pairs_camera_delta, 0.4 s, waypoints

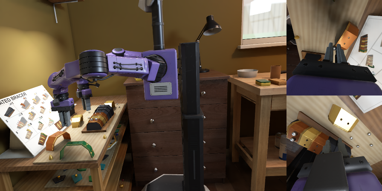R -349 79 1219, 8 97 23, -70 -11 71, 26. L -380 138 968, 8 97 24, -100 6 6, 13. Base. Camera 444, -8 -97 -24

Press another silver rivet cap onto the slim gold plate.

R: position x=-62 y=+10 z=+109 rotation rx=+3.2 ry=+33.0 rz=+8.1 | L: position x=+59 y=-41 z=+105 rotation rx=+0.2 ry=+0.0 rz=-0.2 grip=-10
